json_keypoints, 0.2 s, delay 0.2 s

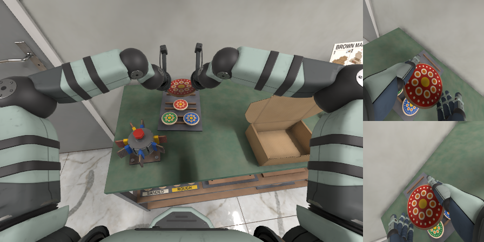R 617 -5 1023, 50 78 -38, 50 -62 -61, 25, tips 47 87 62, 22 120 82, 4 129 86, -15 122 81. L 615 7 1017, 48 -79 -38, -51 -60 61, 25, tips 47 -87 63, 22 -121 81, 3 -129 86, -15 -122 81. Base. Head 0 52. Camera 130 0 1375, 61 0 -79, 0 -100 0
{"right": {"points": [557.3, -98.1, 1068.7, 606.0, 9.2, 1036.7, 628.2, -18.2, 1009.5], "thumb": [47.0, 87.5, 62.0], "index": [22.3, 120.4, 81.5], "middle": [3.6, 128.9, 85.7], "ring": [-15.1, 122.2, 81.2]}, "left": {"points": [557.9, 101.7, 1063.0, 603.9, -6.7, 1030.9, 626.8, 20.5, 1003.2], "thumb": [46.7, -87.0, 62.5], "index": [22.3, -120.5, 81.5], "middle": [3.4, -128.7, 85.7], "ring": [-14.9, -122.2, 81.4]}, "base": [0.0, 0.0, 0.000], "head": [0.001, 0.909]}

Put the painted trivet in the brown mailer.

{"right": {"points": [503.6, -92.7, 1071.1, 550.4, 15.8, 1041.5, 572.0, -8.6, 1015.5], "thumb": [47.0, 87.6, 62.0], "index": [22.6, 119.9, 82.3], "middle": [1.6, 124.0, 90.6], "ring": [-14.1, 110.2, 92.2]}, "left": {"points": [504.6, 95.8, 1065.9, 549.5, -13.6, 1036.6, 571.5, 10.6, 1010.1], "thumb": [46.8, -86.9, 62.6], "index": [22.9, -120.8, 81.3], "middle": [1.4, -123.7, 91.7], "ring": [-13.3, -110.8, 92.6]}, "base": [0.0, -0.2, 0.000], "head": [0.002, 0.907]}
